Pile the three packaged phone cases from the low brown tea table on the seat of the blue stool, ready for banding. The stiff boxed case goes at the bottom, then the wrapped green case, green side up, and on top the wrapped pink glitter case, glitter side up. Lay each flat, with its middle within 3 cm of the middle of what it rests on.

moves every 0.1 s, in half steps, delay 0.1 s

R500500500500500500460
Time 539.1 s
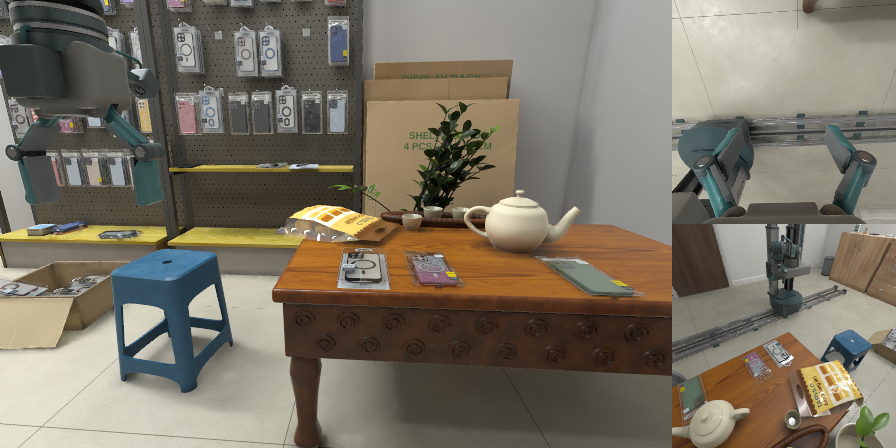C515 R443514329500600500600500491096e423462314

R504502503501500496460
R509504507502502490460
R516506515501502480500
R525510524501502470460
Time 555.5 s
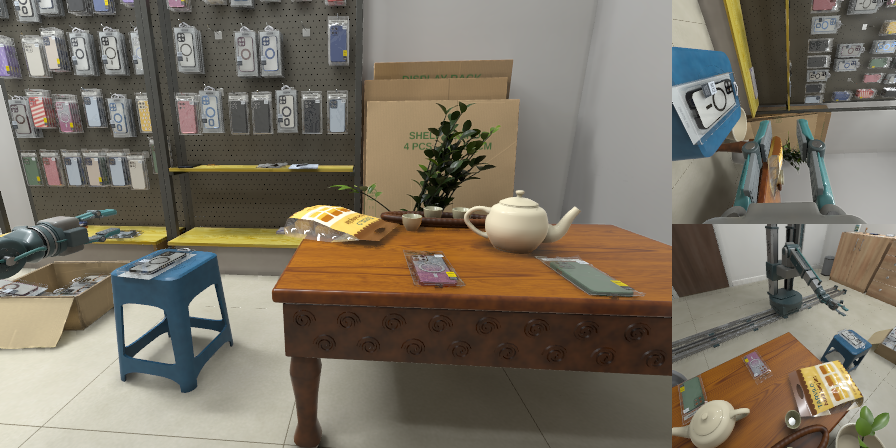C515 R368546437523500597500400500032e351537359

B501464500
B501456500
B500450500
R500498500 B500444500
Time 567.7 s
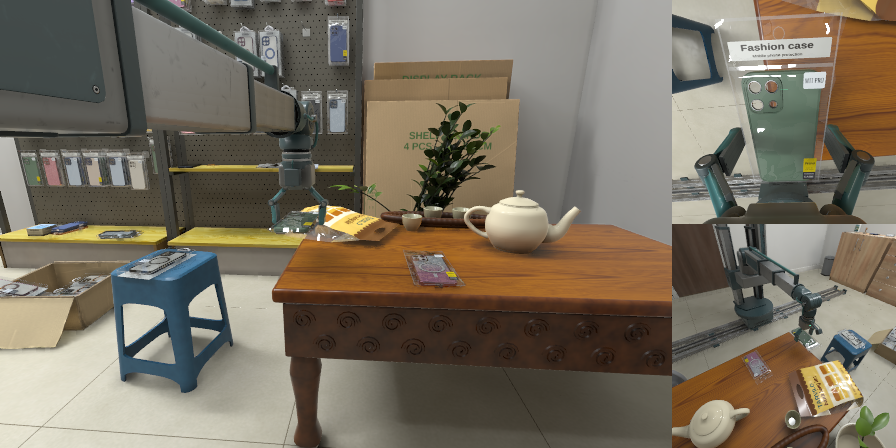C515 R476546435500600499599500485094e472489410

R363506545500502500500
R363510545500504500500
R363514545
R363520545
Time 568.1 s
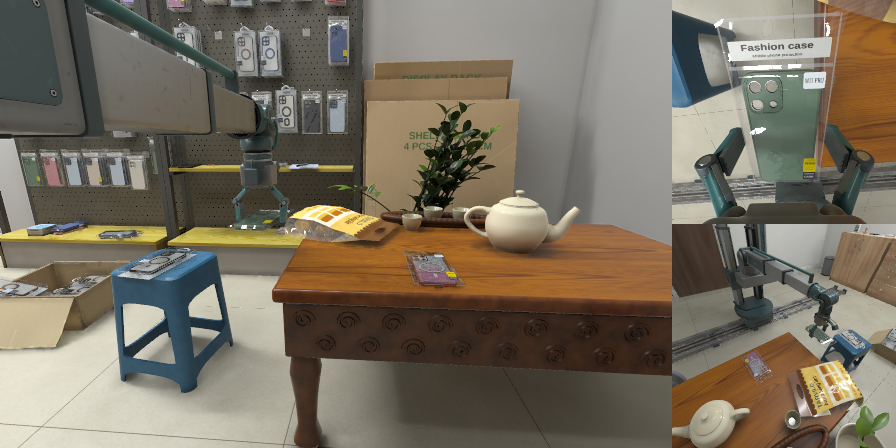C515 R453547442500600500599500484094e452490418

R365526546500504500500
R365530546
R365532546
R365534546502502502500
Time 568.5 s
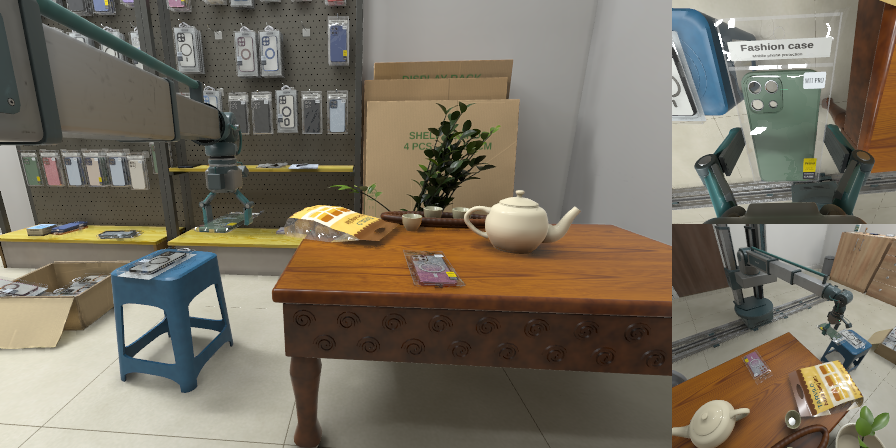C515 R430551450501600499598499481094e431493426

R367534546502504502500
R368536544
R368536544500504500500
R368538544
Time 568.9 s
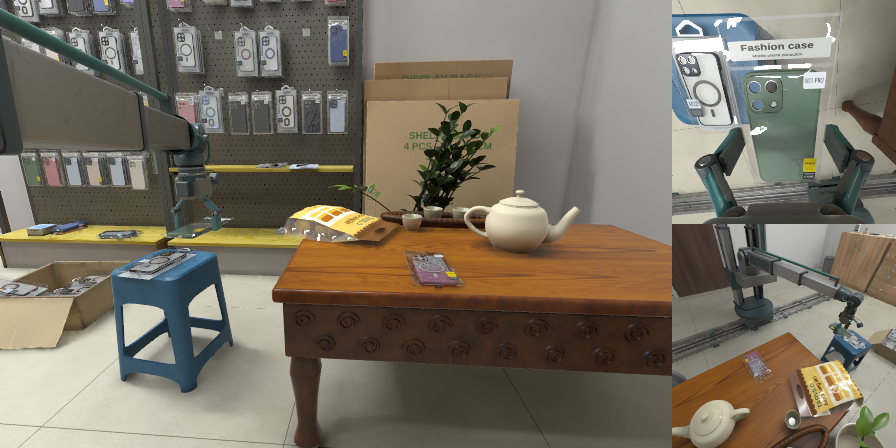C515 R408557458500600500598500480094e412498434

R370542544500504500500
R372550543
R387568539
R406582532
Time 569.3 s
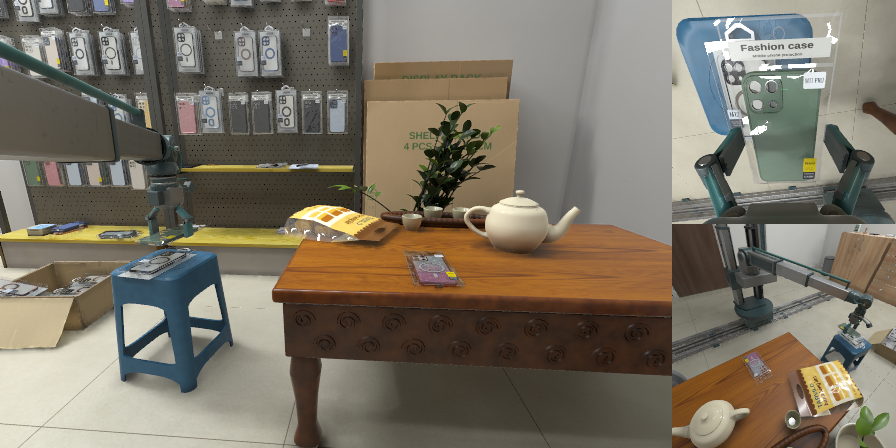C515 R386564466500600500598500478094e392505442

R440582521
R470570509
R489554502
R498538500
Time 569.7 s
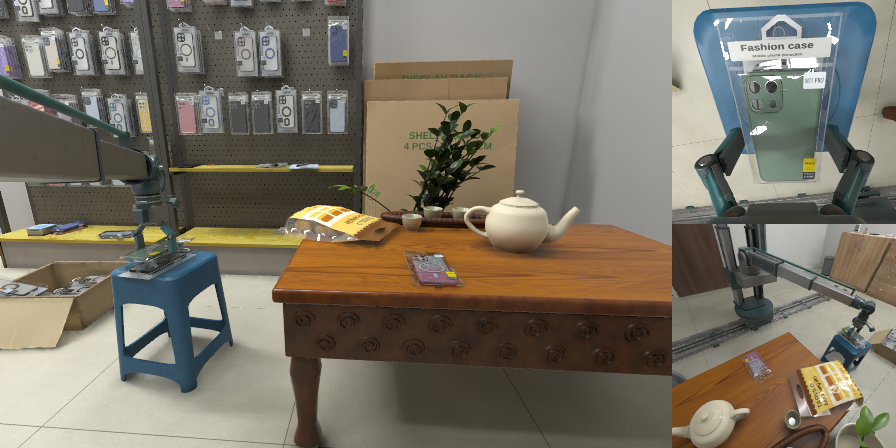C515 R374577470500600500597500478094e381517446

R500520500500502500500
R500510500
hold
R500502500500500500500
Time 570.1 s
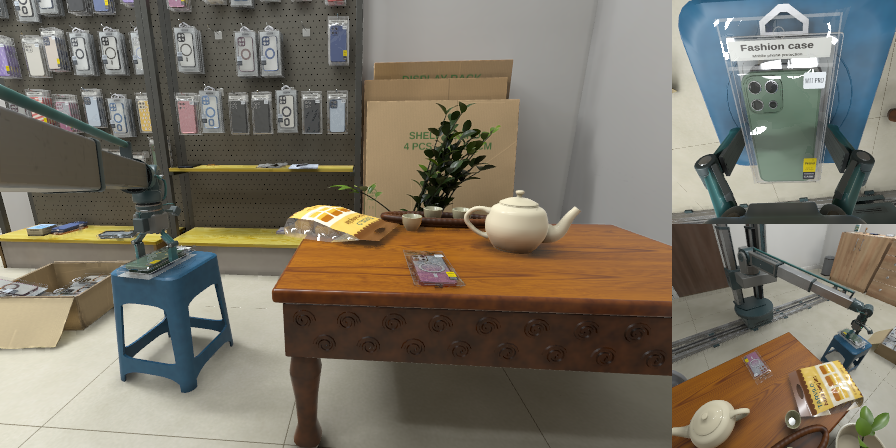C515 R374581470500600500597500477094e380521446

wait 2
R500502500500500500510
hold
R500498500
R500490500
R500476500
R500462500
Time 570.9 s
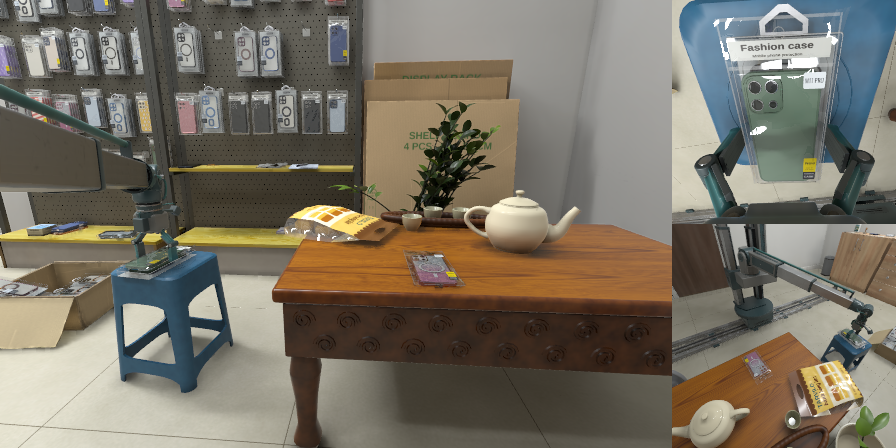C515 R374581470500600500597500477094e381521446

R500458500
R500462500
R500472500
R500484500
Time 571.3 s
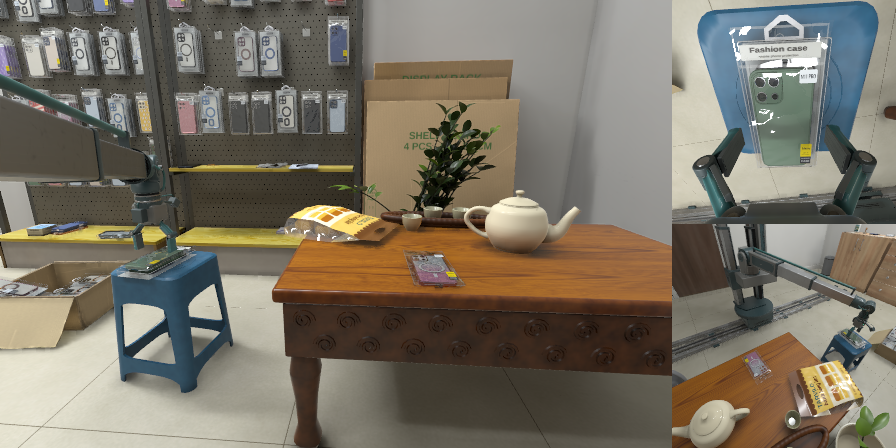C515 R374574470500600500597500477096e381515446

hold
hold
hold
R517494495
R538488488500498498500
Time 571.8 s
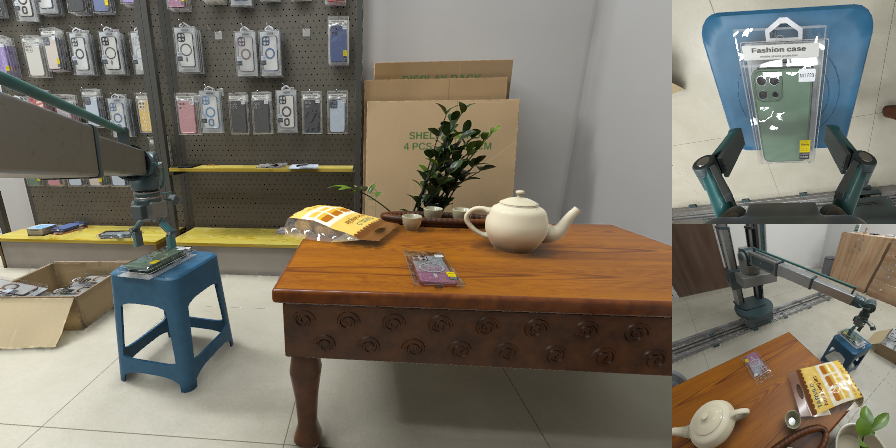C515 R374573470500600500597500477096e381513446

R570478479
R596470471
R617462466498498498500
R627458463
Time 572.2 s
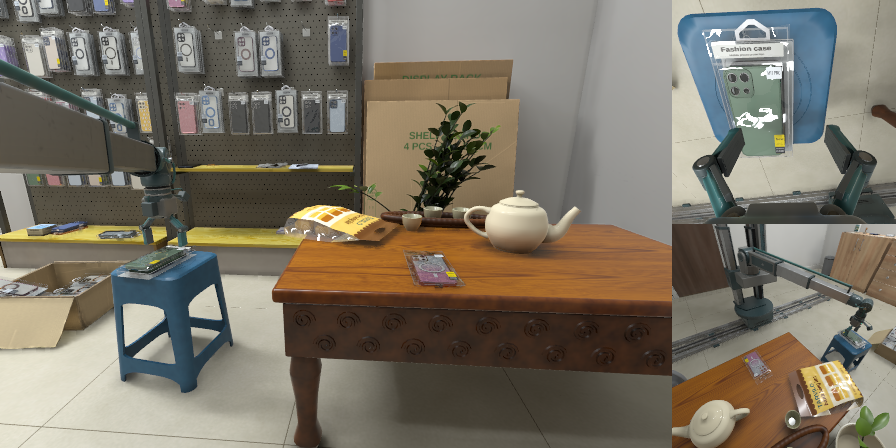C515 R383570467501600500597500478096e389510443

R630456462499496496500
R632456460
R632458460501496496500
R632460460
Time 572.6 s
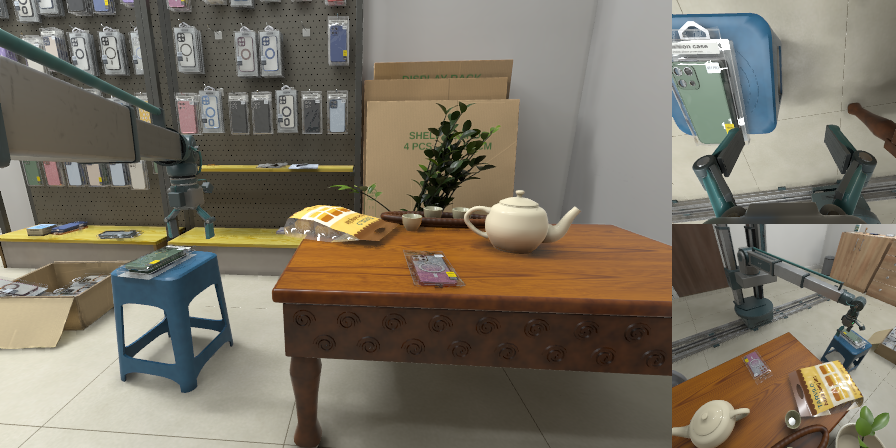C515 R407562460502600500598498480096e407504436

R634464458498496498500
R634470458498496498500
R636478459499496496500
R636484459
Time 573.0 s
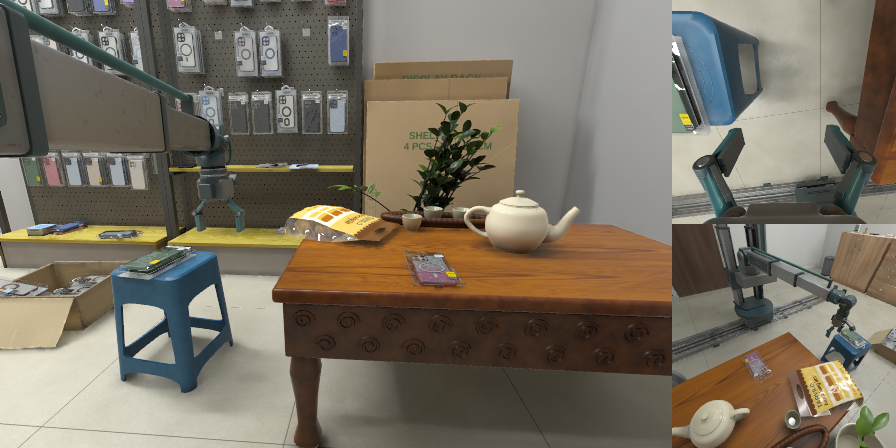C515 R429556453503600499598497482096e427498429

R638490459499498496500
R638494459499498496500
R638498459499496496500
R636500457
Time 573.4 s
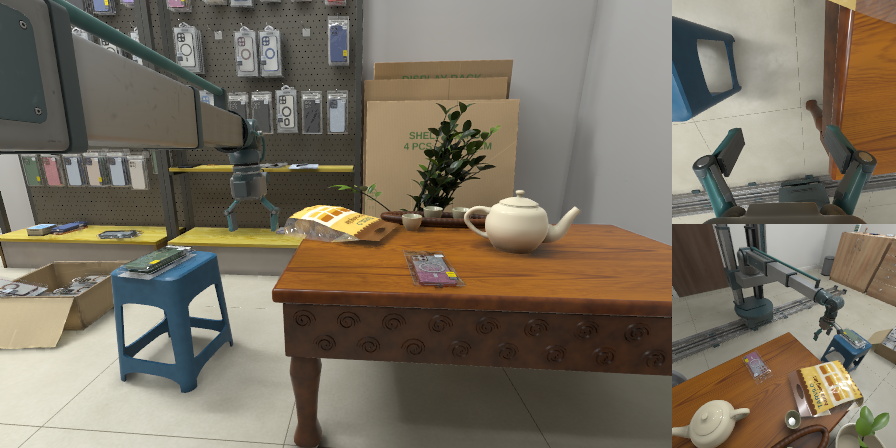C515 R450555447505600499598495483096e446496422

R636500457501496496500
R638500457
R638500459501496496500
R638500459
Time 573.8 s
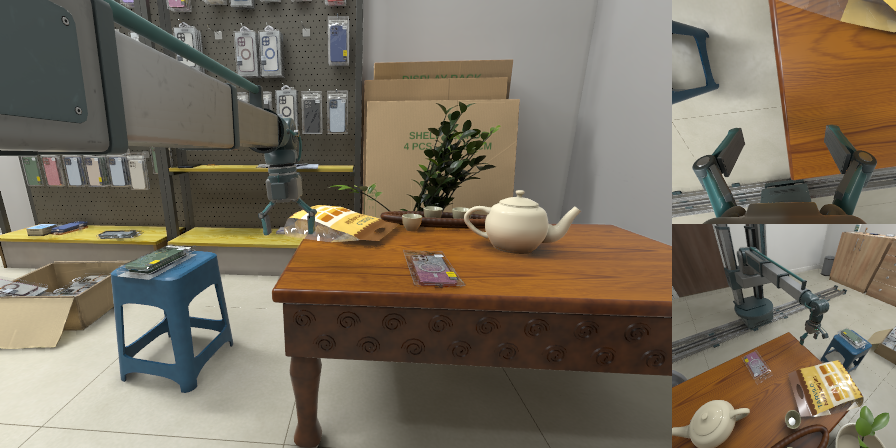C515 R475554438507600499599493485096e465496415

R638500459499496496500
R638500457
R638500457499496496500
R638500457
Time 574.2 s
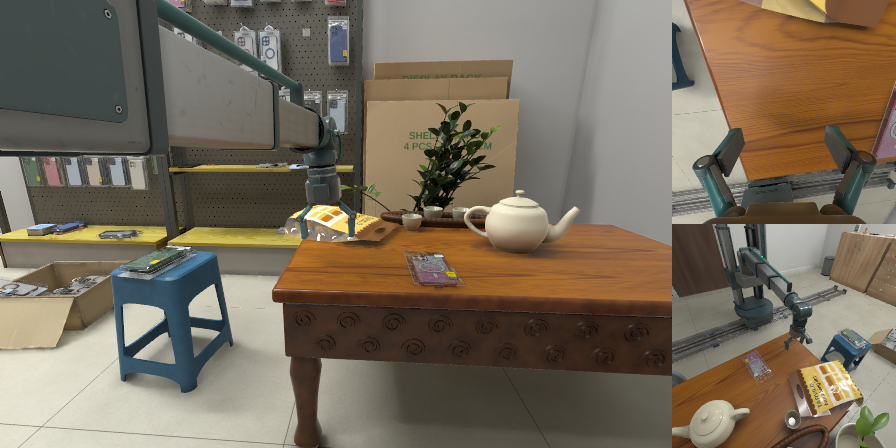C515 R498554431508600499599492487096e485496409

R638500459499496496500
R636502459
R636506459499496496500
R636510459
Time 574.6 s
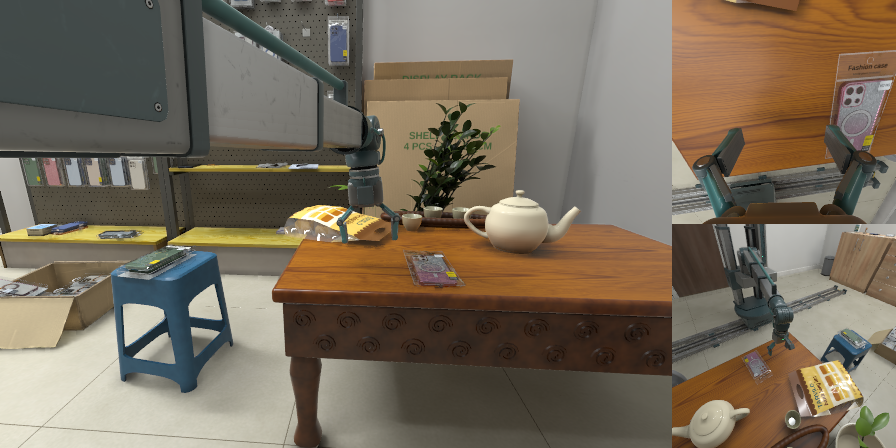C515 R519554425510599499599490489096e504496402

R632514460501498496500
R623516463501498496500
R598516471
R570512479
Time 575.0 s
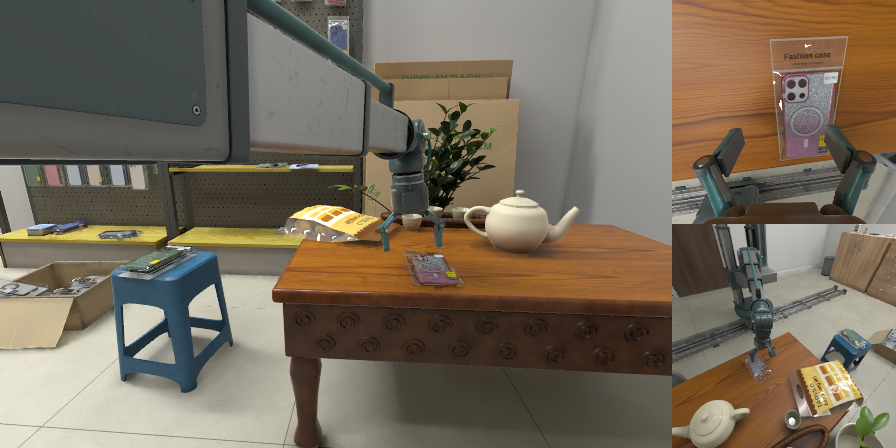C515 R543557417512599499599488491096e523498396

R538508488
hold
hold
R502500500
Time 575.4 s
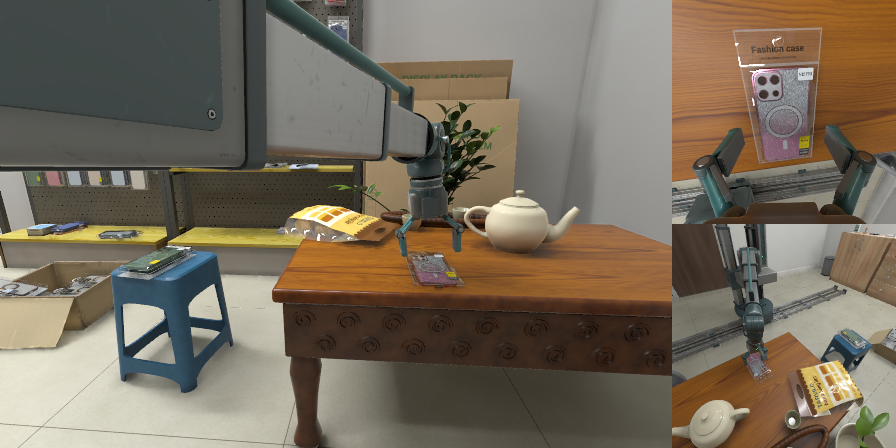C515 R550558415512599499599488491096e531500394

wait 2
R500510500500498500500
R498522500
R498534500
R498540500
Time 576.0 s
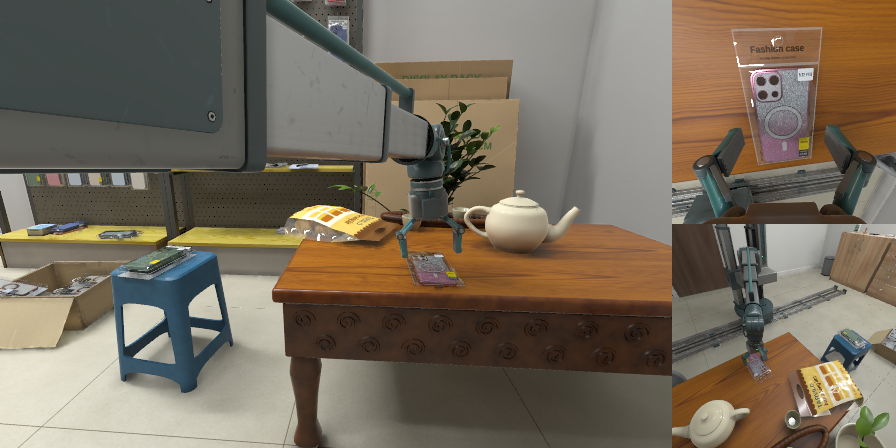C515 R550560415512599499599487492096e531501394

R502536500
R504530501
R508518501500500502500
R508510499
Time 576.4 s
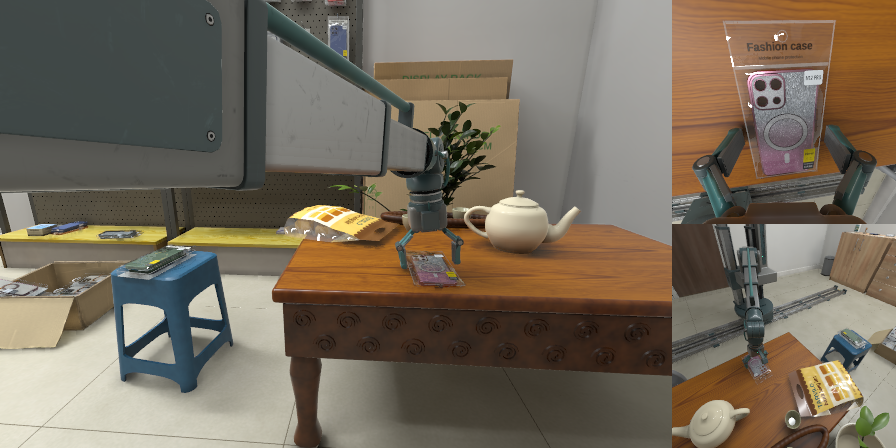C515 R550565415512599499599488492096e531506394

R508506499501500508500
R508506499502500514500
R506508499501500518500
R504506501501500518500
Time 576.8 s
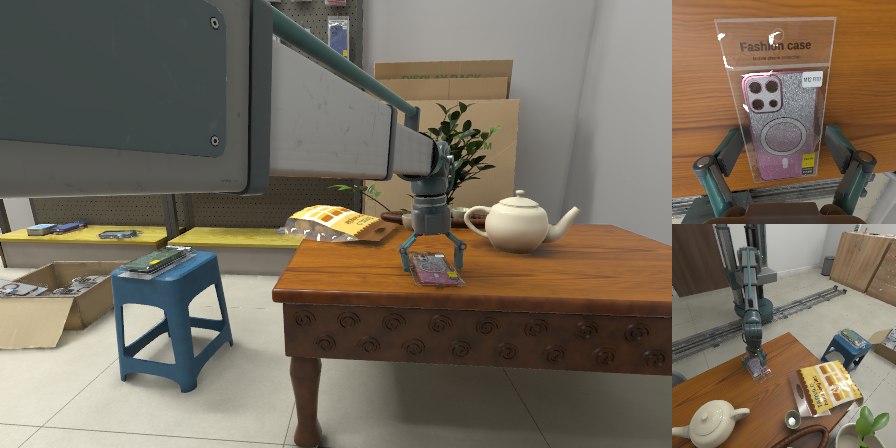C515 R551567415509600499599491492096e534508394

R502504500
hold
hold
R500500500500500502495
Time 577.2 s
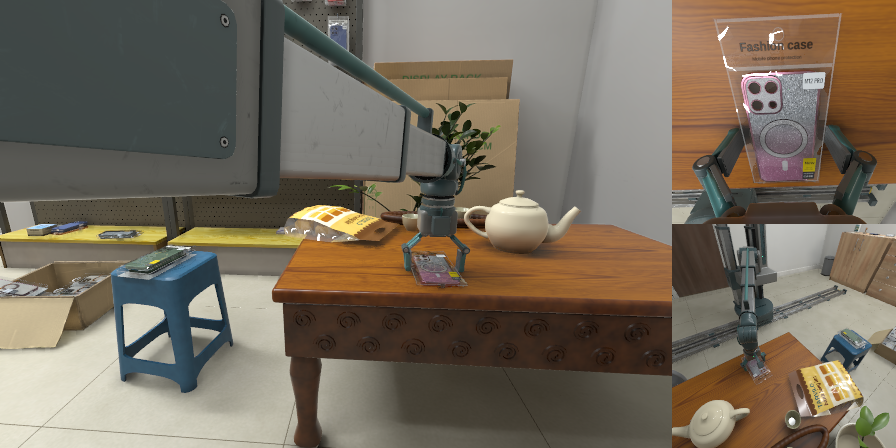C515 R552568415501600500600499492096e539508394

hold
hold
hold
hold
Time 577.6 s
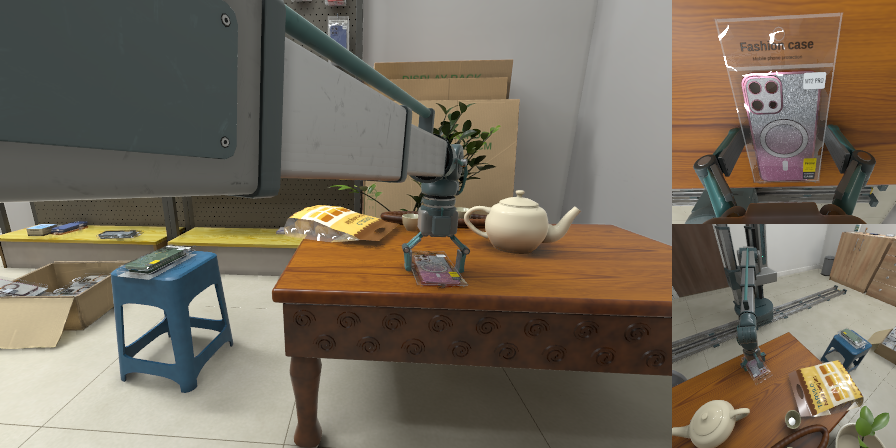C515 R552568415500600500600500492095e539508394

hold
R500500500500500500496
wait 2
R500488500
R500472500
R500450500
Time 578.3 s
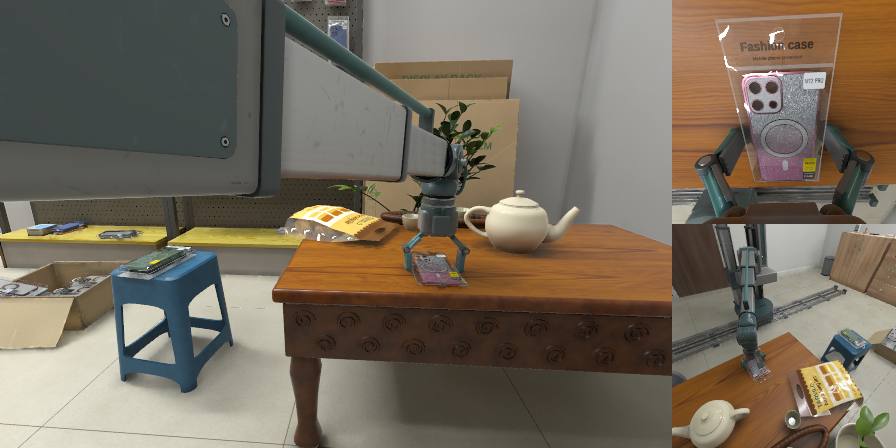C515 R552568415500600500600500492094e539508394

R500438500
R500440500
R500452500
R500470500
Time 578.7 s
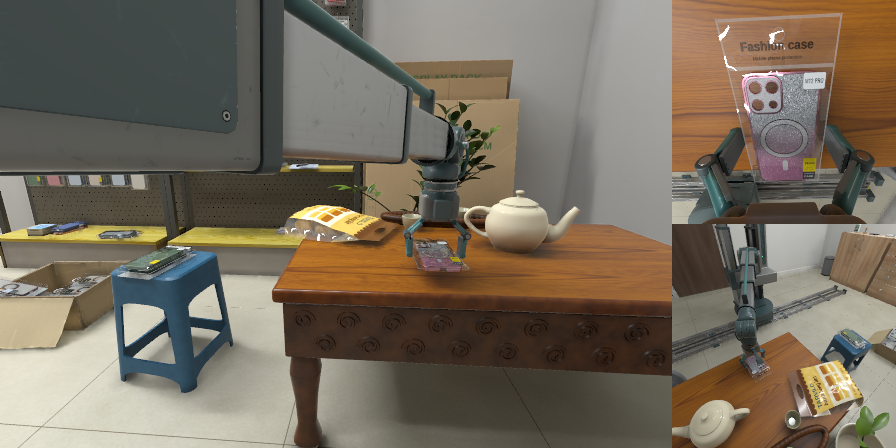C515 R552559415500600500600500492094e539500394

hold
hold
hold
R483496505
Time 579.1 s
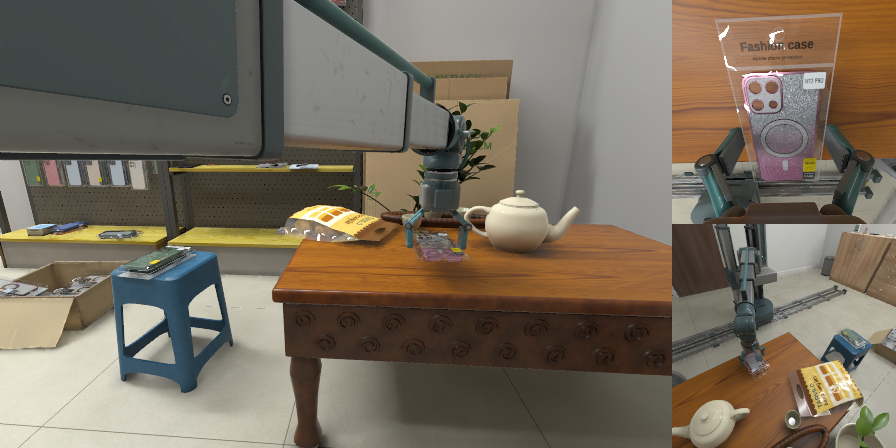C515 R552555415500600500600500492094e539497394

R462490510
R430480521500502500500
R405474527
R385470535500504500500
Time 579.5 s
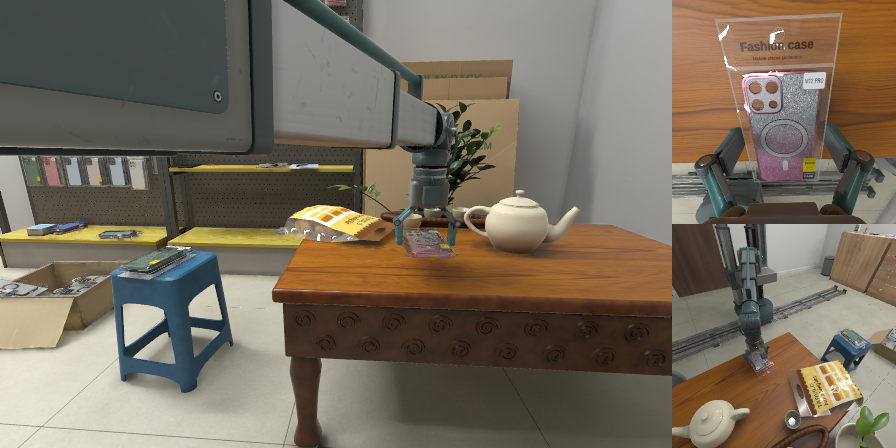C515 R547554417500600500600500492094e535495395

R373470537
R368472540500504500500
R364478539
R364484541500504500500
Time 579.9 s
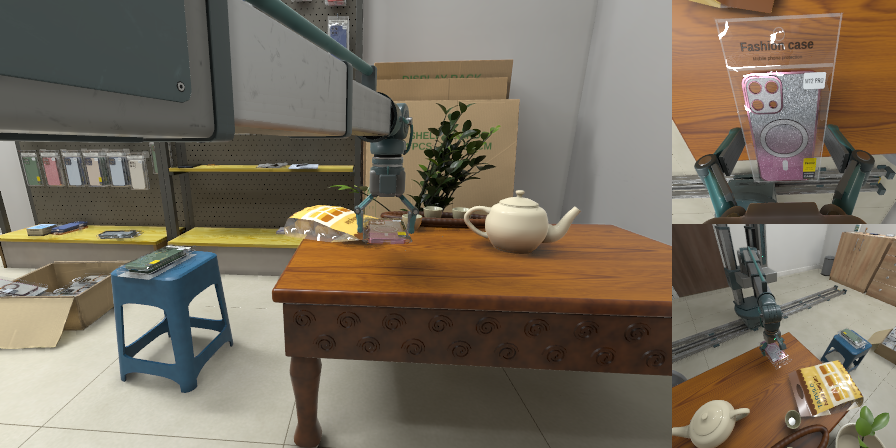C515 R524548424500600500599500489094e516491400

R364488541
R364492541
R364496539500502502500
R364500539500504502500
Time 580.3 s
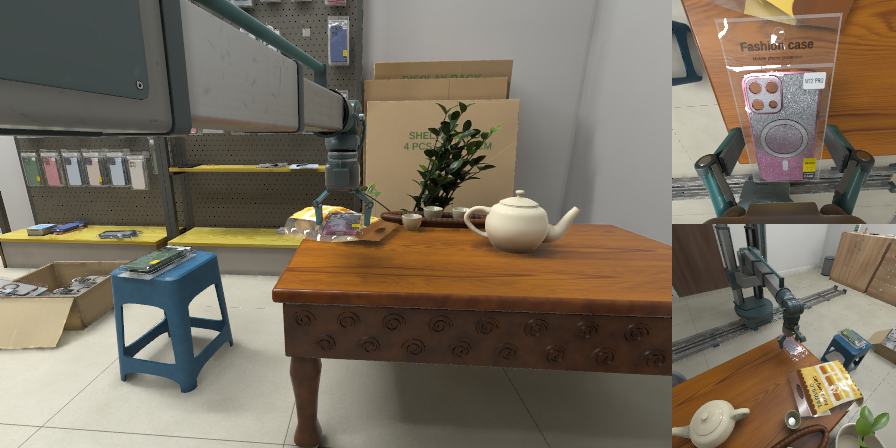C515 R501546431501600500599499488094e496489406

R364500541
R362500541502504500500
R362500541
R362500539502504500500
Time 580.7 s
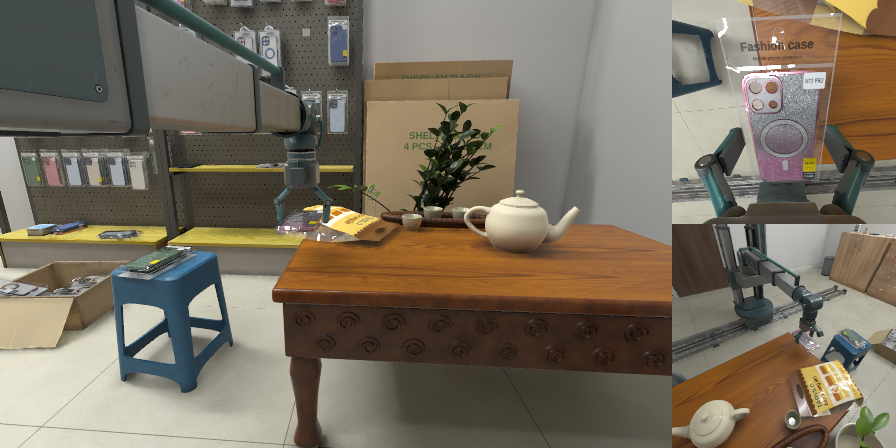C515 R481546437500600499599500486094e476489413

R364502541
R364506541500504500500
R364510541
R364514539500504502500
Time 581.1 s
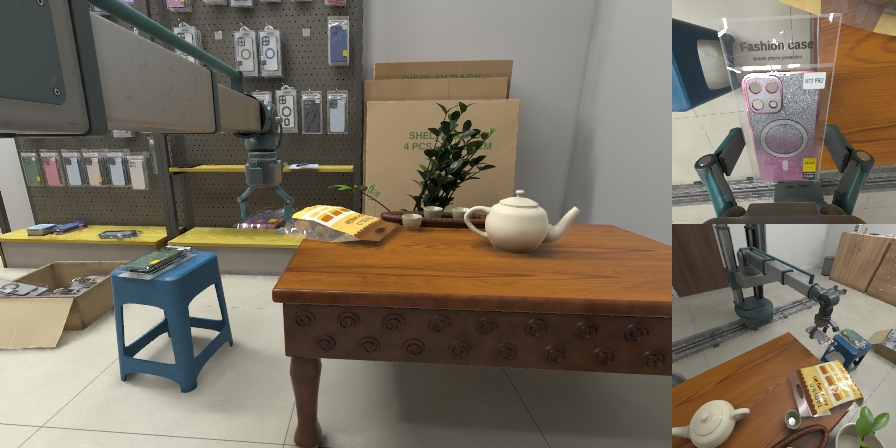C515 R456547445501600500599499484094e456489419

R364516539
R366520540500504502500
R364524539
R366528540500502500500
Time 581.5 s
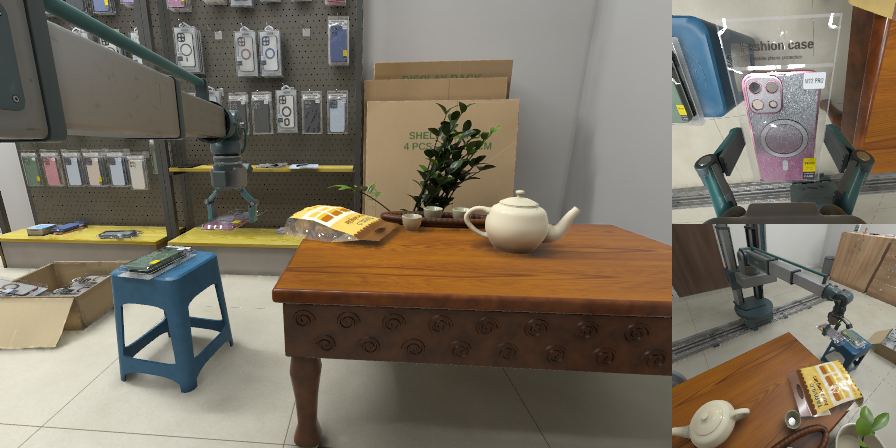C515 R433550452500600500598500482094e436492426

R366530540500502500500
R366530540500504500500
R366530540
R366530540
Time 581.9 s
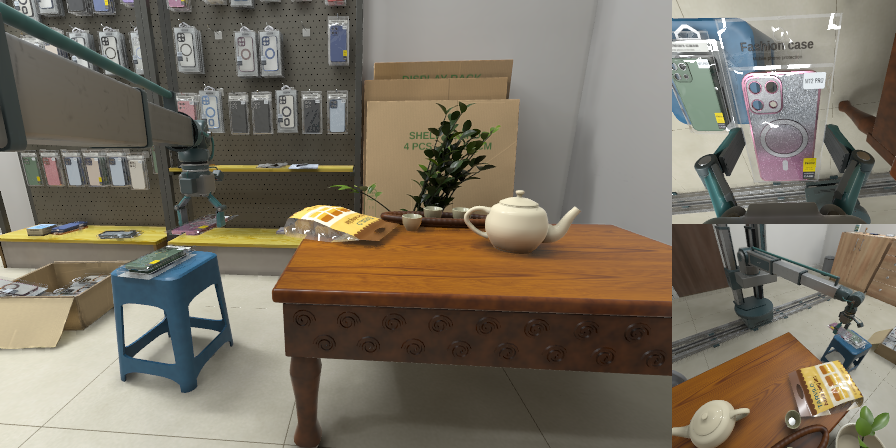C515 R410555459501600500598499480094e416496433

R366532540502502500500
R368538540502504500500
R372548539
R389564533500504502500
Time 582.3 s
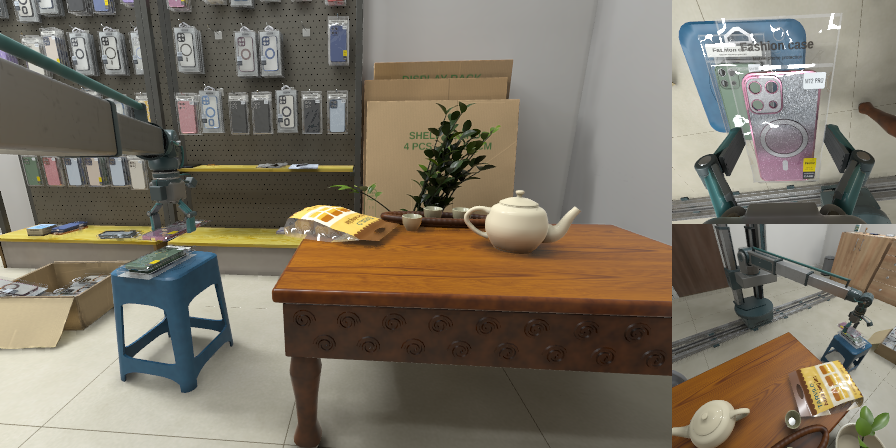C515 R391560465501600500598499479094e396501440

R409578526
R443580517
R470570507
R489550502
